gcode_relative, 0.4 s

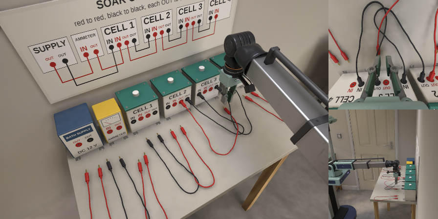R 851 -150 83, 0 0 -100, 6 100 0, 13. Base. Camera 441 306 629, 64 -29 -72, -47 -88 -6

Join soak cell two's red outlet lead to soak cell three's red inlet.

G91 G1 X-0.3 Y-2.7 Z-39.4 A0.0 B0.0 C0.0 S0.0
